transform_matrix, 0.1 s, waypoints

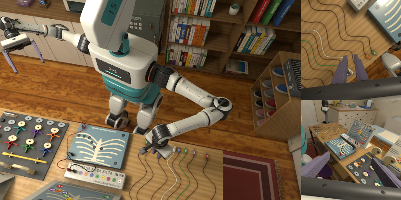R 309 -431 352, 42 79 -44, 88 -47 0, 128. L 358 369 180, 1 -2 -100, -33 -95 1, 20. Base. Camera 639 459 1145, -48 -24 -84, -47 88 2
right matrix: 0.208 0.883 0.420 0.309 0.387 -0.469 0.794 -0.431 0.898 -0.002 -0.439 0.352; gripper: 0.128
left matrix: 0.945 -0.326 0.013 0.358 -0.326 -0.945 -0.016 0.369 0.018 0.011 -1.000 0.180; gripper: 0.020
base: 0.000 0.000 0.000

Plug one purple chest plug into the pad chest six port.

right matrix: 0.208 0.883 0.420 0.309 0.388 -0.469 0.794 -0.431 0.898 -0.002 -0.440 0.353
left matrix: 0.968 -0.225 -0.111 0.326 -0.224 -0.974 0.021 0.407 -0.113 0.005 -0.994 0.166
